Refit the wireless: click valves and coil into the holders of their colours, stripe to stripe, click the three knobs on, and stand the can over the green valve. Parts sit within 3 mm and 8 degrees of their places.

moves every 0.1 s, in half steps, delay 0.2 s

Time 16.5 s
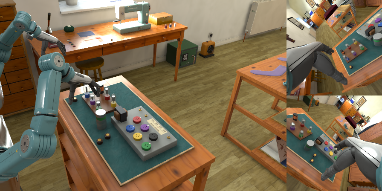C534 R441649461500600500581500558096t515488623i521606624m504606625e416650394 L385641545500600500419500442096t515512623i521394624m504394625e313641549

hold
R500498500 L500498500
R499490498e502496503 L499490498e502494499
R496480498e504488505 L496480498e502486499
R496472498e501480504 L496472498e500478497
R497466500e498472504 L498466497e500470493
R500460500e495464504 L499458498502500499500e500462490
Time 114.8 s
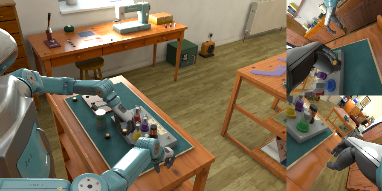C534 R525704418500600500576500565032t515523625i521570626m504570626e467644342 L489693461499600499405500531022t515472624i522435625m504434625e410669508

L615450523502444499500t502482494
L612452535500442497500
L609460545500442497500
L607488549500444500500
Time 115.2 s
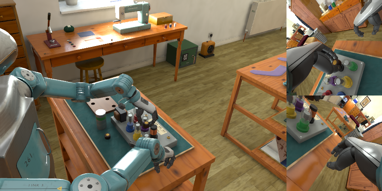C534 R525704418500600500576500565032t515523625i521570626m504570626e467644342 L513682465500600500401500489022t515472624i522435625m504434625e432665495

L603524547500444500500
L577570535502444499500
L546604523502446499500
L521608512502454499500
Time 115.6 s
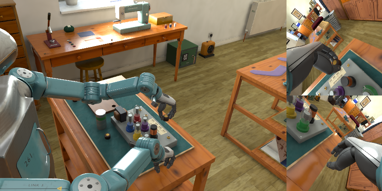C534 R525704418500600500576500565032t515523625i521570626m504570626e467644342 L534685473499600499414499449022t515472624i522435625m504434625e446658481

L505590506502466499500
L499556506500482497500
hold
hold
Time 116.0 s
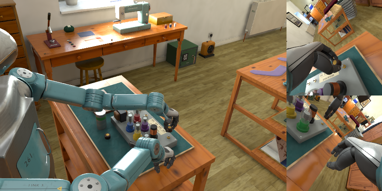C534 R525704418500600500576500565032t515523625i521570626m504570626e467644342 L537703475500600500430500429022t515472624i522435625m504434625e448661472

Lt503482495m500507498
L500502500
hold
L500506500
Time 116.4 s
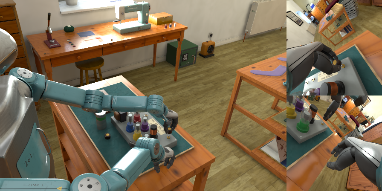C534 R525704418500600500576500565032t515523625i521570626m504570626e467644342 L537703475500600500430500429022t515472624i522435625m504434625e447662472

L502516499
L500526497
L500528497
L502526499
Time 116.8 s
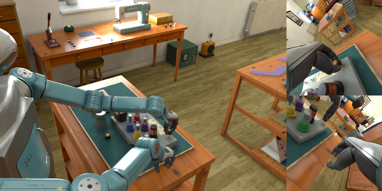C534 R525704418500600500576500565032t515523625i521570626m504570626e467644342 L537706475500600500430500429022t516472624i522435625m504434625e447662472

L500520500
L500512500
L500506500
hold
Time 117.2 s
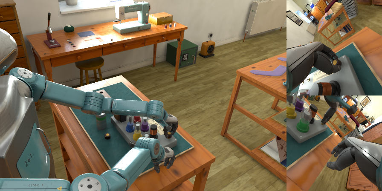C534 R525704418500600500576500565032t515523625i521570626m504570626e467644342 L537710475500600500430500429022t516472624i522435625m504434625e447663471

hold
L500508500t503473490i498518494m501509496
L500516500t504469488i498521493m501511496
L500520500t504468487i498522492m501512495
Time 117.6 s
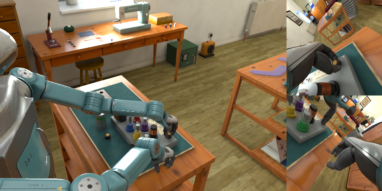C534 R525704418500600500576500565032t515523625i521570626m504570626e467644342 L537711475500600500430500429022t516472624i522435625m504434625e447664470

L499524498i499521492m500511496
L499530498t504467487
L500534500
L500534500
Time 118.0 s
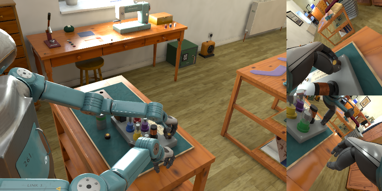C534 R524704418500600500576500565032t515523625i521570626m504570626e467644342 L537712475501600500430501429021t515471624i521436625m504435624e447664470

hold
hold
L497522500
L497512500
L499504498
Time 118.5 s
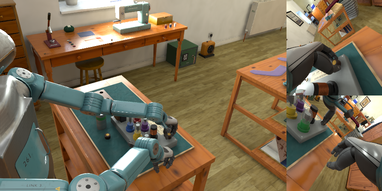C534 R524704418500600500576500565032t515523625i521570626m504570626e467644342 L537713475502600500430501429020t515472624i522437625m503435624e447664470

L499498498
L499496498
hold
hold
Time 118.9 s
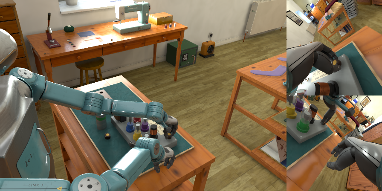C534 R525704418500600500576500565032t515523625i521570626m504570626e467644342 L537712475500600500430500429021t515471624i522436625m503435625e447664470

L500496500
L500494500
hold
Lt503468487i498522492
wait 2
L500500500t501483495i499511496m501506498
L500504500t501500500i500500499m500501500
Lt500501500i500499500m500499500
Lt500501500i500498500m500498500
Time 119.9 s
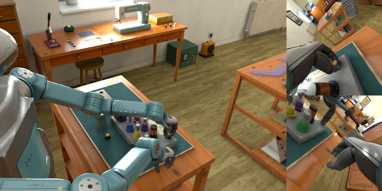C534 R525704418500600500576500565032t515523625i521570626m504570626e467644342 L537712475500600500430500429022t516472624i522435625m504435625e447664470

Lt500501500i500498500m500498500
Lt500502500i500498500m500497500
Lt500506500i500495500m500493500
Lt500505500i499496500m500495500
L500502500t500503500m500498500
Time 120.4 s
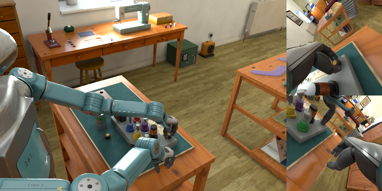C534 R525704418500600500576500565032t515523625i521570626m504570626e467644342 L537712475500600500430500429028t516475625i522432625m503431625e447664470

L500502500
L500502500m501501500
hold
hold
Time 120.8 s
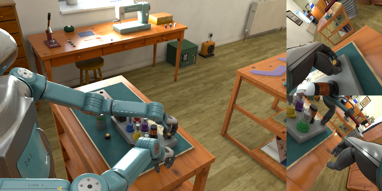C534 R525704418500600500576500565032t515523625i521570626m504570626e467644342 L537712475500600500430500429035t515479625i521428625m504428625e447664470

L500468500500498500500
L498434501500496500500
L495410504500492500500e512470516
L492402506501488502500e513464515
L484398512501486502500e510466517
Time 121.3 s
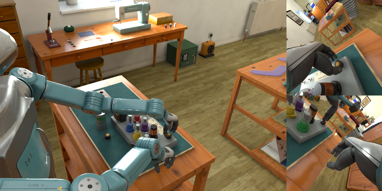C534 R525704418500600500576500565032t515523625i521570626m504570626e467644342 L537703475500600500431500427035t515479625i521428625m504428625e448661472

L470404519500486500500
L451418531500486500500
L430444543500486503500
L419478551500486503500
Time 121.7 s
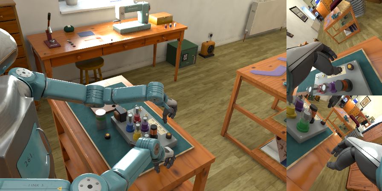C534 R525704418500600500576500565032t515523625i521570626m504570626e467644342 L532682478501600500439501421035t515479625i521428625m504428625e448656478

L415504557500486500500
L411520557500486500500
L411526557500486503500
L411528557500486503500e428528554
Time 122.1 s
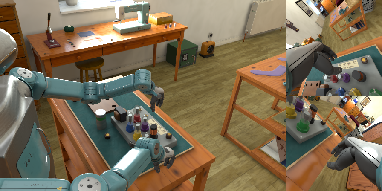C534 R525704418500600500576500565032t515523625i521570626m504570626e467644342 L517678488501600500447501415035t515479625i521428625m504428625e441661487

L411528557500486503500e424522555
L412526556501486502500e420518550
L412526556500486500500e418512547
L411526554498486501500e413506543
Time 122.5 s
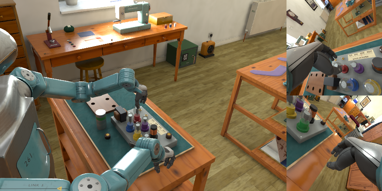C534 R525704418500600500576500565032t515523625i521570626m504570626e467644342 L496684502500600500457500410035t515479625i521428625m504428625e421669502

L411526554500486503500
L412524556501486502500
L414524555501486502500
L414524555500486500500
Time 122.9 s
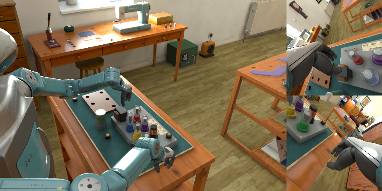C534 R525704418500600500576500565032t515523625i521570626m504570626e467644342 L476689514500600500466500406035t515479625i521428625m504428625e401670511

L412526556498486501500
L412526556500486503500
L412526556501486502500
L411526554501486502500
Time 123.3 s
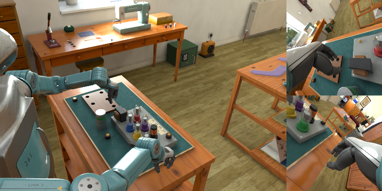C534 R525704418500600500576500565032t515523625i521570626m504570626e467644342 L458694526500600499476499403035t515479625i521428625m504428625e380668514

L411526554501486502500
L412524556501486502500
L412524556501486502500
L412526556500486500500
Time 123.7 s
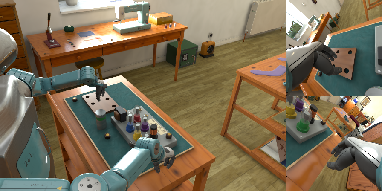C534 R525704418500600500576500565032t515523625i521570626m504570626e467644342 L439700538500600499486499401035t515479625i521428625m504428625e363671509

L411526554500484500500e441504466
L411526554501486502500e446498470
L414526555503486500500e455498468
L414528555503486500500e462498471
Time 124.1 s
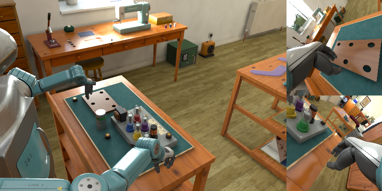C534 R524704418500600500576500565032t515523625i521570626m504570626e467644342 L420705550500600499497499400035t515479625i521428625m504428625e350672501

L417530553501486502500
L435538540500488500500
L457542526500492500500
L478528514501496502500
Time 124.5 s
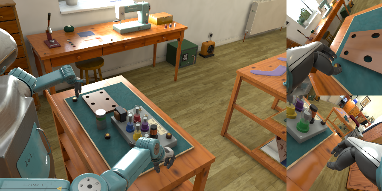C534 R524704418500600500576500565032t515523625i521570626m504570626e467644342 L402711562500600500507500400035t515479625i521428625m504428625e343672496

L494510505
L500502500
hold
hold
